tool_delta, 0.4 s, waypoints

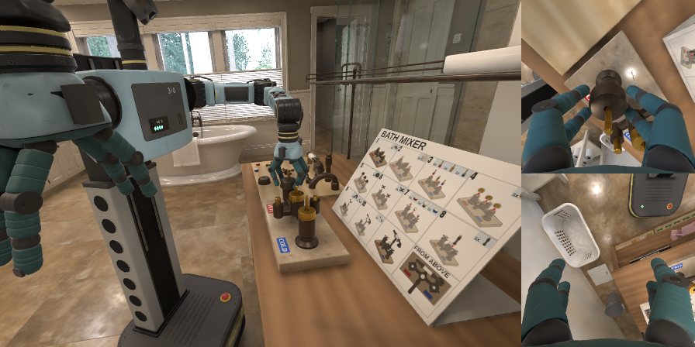R -187 112 212, 0 100 0, 29 0 96, 112, tips 19 -66 131, 19 66 131, -19 66 131, -19 -66 131. L 70 297 686, -1 100 0, 84 1 -54, 48, tips 18 32 131, 19 -32 131, -19 -32 131, -19 32 131. Base. Camera 416, -2 36 93, 100 7 0

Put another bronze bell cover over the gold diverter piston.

R500500500 L501500483500500500502t500501500i500499500m500498500r500501500 B500500500
